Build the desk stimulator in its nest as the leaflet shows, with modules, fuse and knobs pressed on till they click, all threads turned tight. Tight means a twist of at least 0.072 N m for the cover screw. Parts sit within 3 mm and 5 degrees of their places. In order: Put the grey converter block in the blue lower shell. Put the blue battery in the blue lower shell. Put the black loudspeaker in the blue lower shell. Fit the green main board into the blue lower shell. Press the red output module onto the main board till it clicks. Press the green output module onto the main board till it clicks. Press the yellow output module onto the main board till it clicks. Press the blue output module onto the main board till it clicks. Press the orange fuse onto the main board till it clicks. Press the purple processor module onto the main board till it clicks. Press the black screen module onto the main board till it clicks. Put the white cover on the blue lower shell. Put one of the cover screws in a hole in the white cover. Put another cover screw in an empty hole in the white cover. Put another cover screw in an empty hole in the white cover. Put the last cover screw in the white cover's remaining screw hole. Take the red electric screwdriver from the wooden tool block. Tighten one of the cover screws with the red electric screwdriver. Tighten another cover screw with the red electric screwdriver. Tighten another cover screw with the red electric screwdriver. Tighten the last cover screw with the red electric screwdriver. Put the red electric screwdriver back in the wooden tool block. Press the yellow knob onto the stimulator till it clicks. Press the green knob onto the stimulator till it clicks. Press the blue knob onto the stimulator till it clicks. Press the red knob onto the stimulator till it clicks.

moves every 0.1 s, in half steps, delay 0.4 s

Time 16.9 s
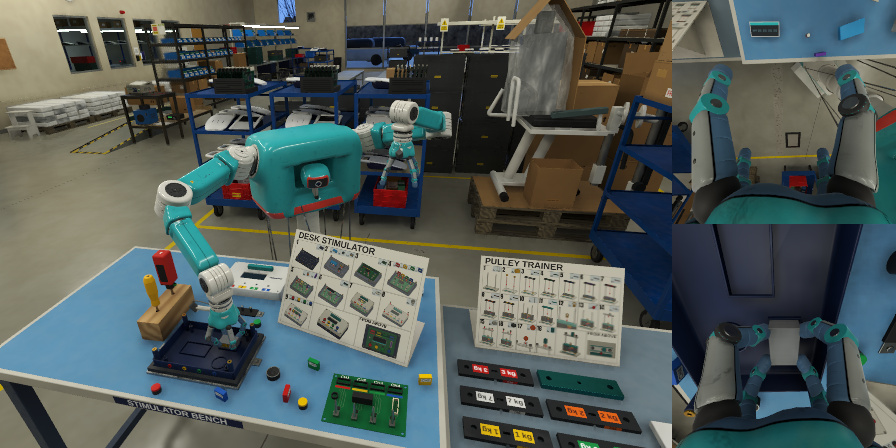C527 R422693448499600502584500554041t500473621i528500622m500528622r472500622e383605497 L556609544501600500414501449126t500573623i573500623m500427623r427500623e597578598

hold
R498498500
hold
hold
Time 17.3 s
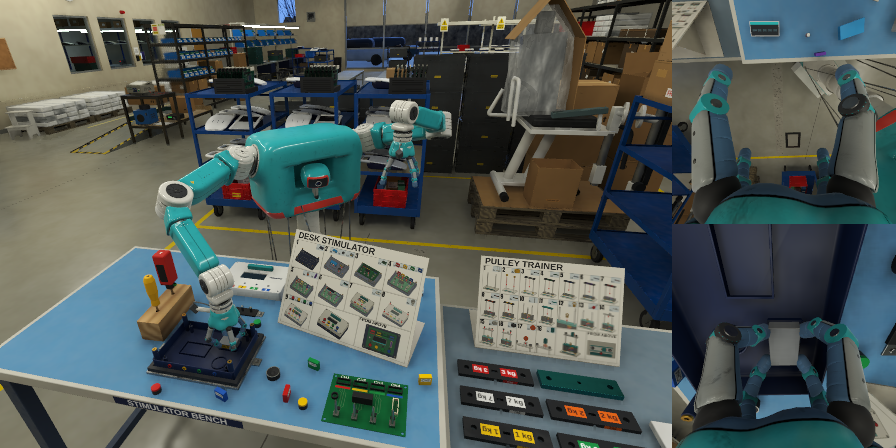C527 R422694448499600501584500554041t500473621i528500622m500528622r472500622e383606497 L556609545501600500414501449126t500573623i573500623m500427623r427500623e597578598

hold
Rt500528484i459500470m500459470r541500472 L496500500t500499500i499500500m500501500r501500500
Rt500514494i477500489m500477489r523500490 L478520497500506500500t500491500i491500500m500509500r509500500e494494494
Rt500499500i500500501m500500501r500500501 L456546491500514500500t500488500i488500500m500512500r512500500e489486489
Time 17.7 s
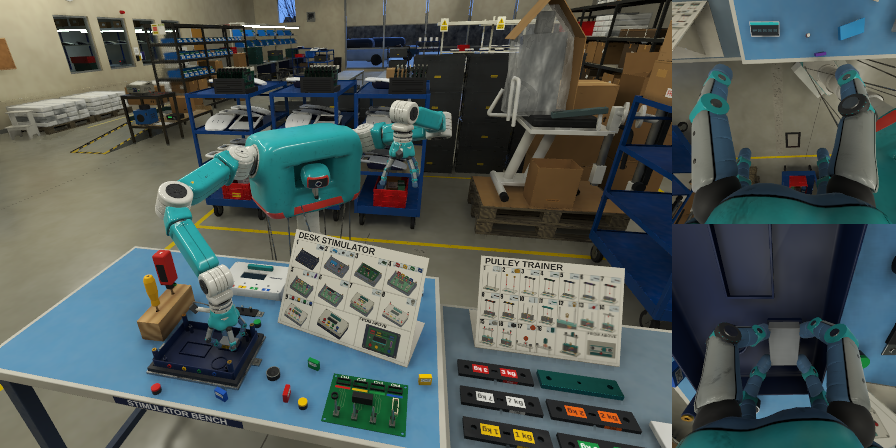C527 R422694448499600501584500554041t500473621i528500622m500528622r472500622e383606497 L556609544501600500414501449126t500573623i573500623m500427623r427500623e597578598

Rt500498500i501500500m500501500r499500500 L437568486500530500500t500489500i489500500m500511500r511500500e480496473
Rt500498500i502500500m500503500r497500500 L425584481500546500500t500492500i489500500m500511500r511500500
Rt500497500i503500500m500503500r497500500 L419590481500554500500t500494500i489500500m500511500r511500500
R500498502t500494500i506500500m500506500r494500500 L419590481500554500500t500495500i489500500m500511500r511500500
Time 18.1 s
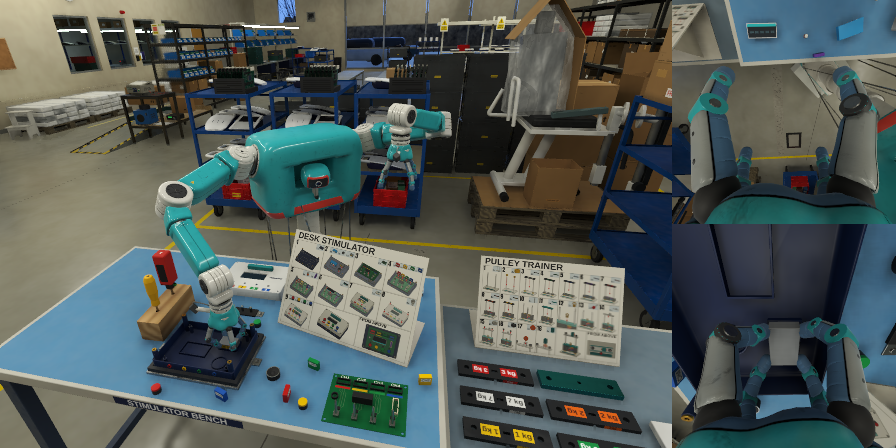C527 R422694448499600501584500554042t500473622i528500622m500528622r472500622e383606497 L553612544501600500412501452122t500568624i567500624m500433624r433500624e596578598

Rt500493501i507500501m500507501r493500501 L419590481498554500500t500495500i489500500m500511500r511500500
R500492502i506500500r495500501 L419590481500556502500t500494500i496500500m500504500r504500500
R502462504i503500501 L419590481500556502500t500492500i496500500m500504500r504500500
R504426506i501500500 L419590481498554500500t500497500i499500500m500501500r501500500
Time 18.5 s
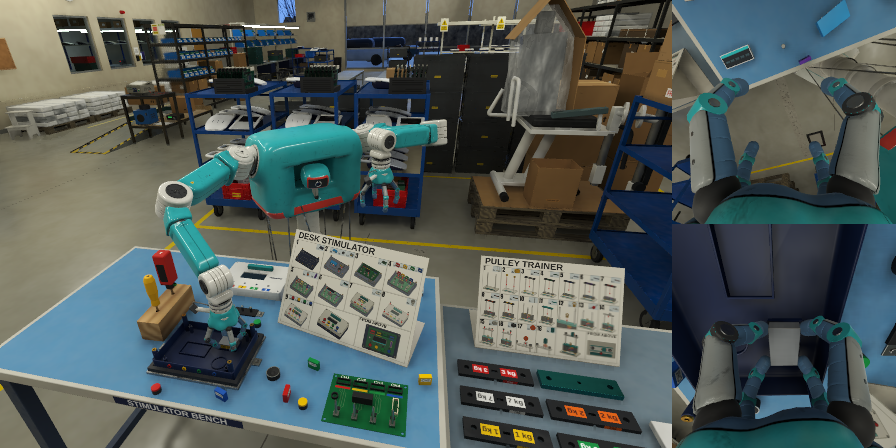C527 R422694448499600502584500554049t500469622i532500623m500532623r469500622e383606497 L537631539501600500401501484097t500556624i554500624m500446624r446500624e590582588

R503394512500498500500 L419590483498554500500t500494500i483500498m500517498r517500498
R505374520m500499500 L421588483500554502500t500500499i498500500m500502500r502500500
R507366524500496500500 L427582483500550502500t500499500i499500500m500501500r501500500
R508366525 L435572484498542500500t500499500i506500500m500494500r494500500
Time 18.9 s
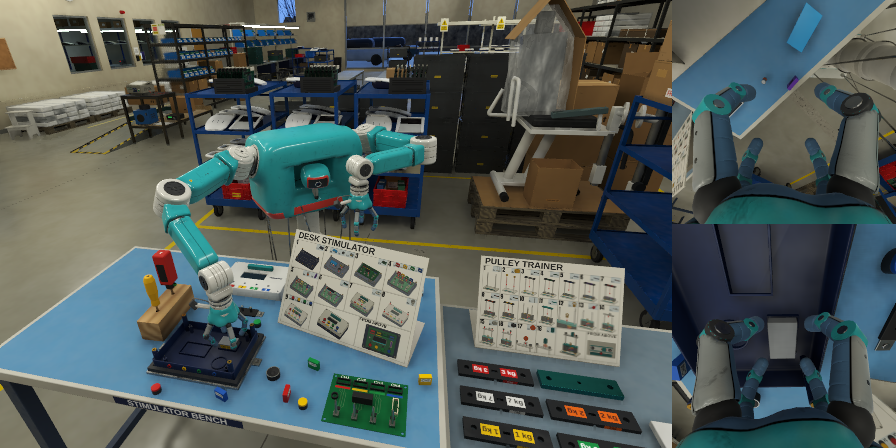C527 R422689448499600501584500554061t500463623i538500623m500537623r463500623e382604498 L519652535500600501403500526083t500549624i547500623m500453624r453500623e579594576

R508366525502496498500 L447558487498526500500t500498500i504500500m500496500r496500500
R508368525502496498500 L462540492498512500500
R510370531500496500500 L480520497
R513374541500496500500 L492506500
